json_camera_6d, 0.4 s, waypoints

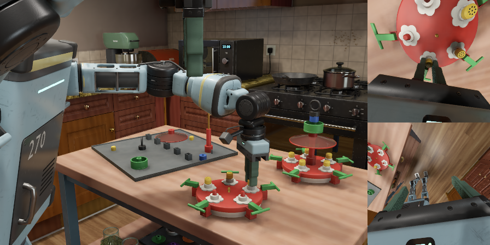R 13 -86 525, 2 97 25, 2 25 -97, 110. L 186 157 1001, 2 97 25, -22 -24 94, 18. Base. Camera 473, -2 -97 -25
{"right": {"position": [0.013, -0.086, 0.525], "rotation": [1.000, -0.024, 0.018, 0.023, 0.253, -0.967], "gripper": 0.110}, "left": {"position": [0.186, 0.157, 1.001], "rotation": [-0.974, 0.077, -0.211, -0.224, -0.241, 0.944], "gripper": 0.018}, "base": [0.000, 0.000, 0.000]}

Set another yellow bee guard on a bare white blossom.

{"right": {"position": [0.013, -0.086, 0.525], "rotation": [1.000, -0.023, 0.018, 0.023, 0.253, -0.967], "gripper": 0.110}, "left": {"position": [0.186, 0.159, 1.002], "rotation": [-0.975, 0.071, -0.213, -0.224, -0.239, 0.945], "gripper": 0.028}, "base": [0.000, 0.000, 0.000]}
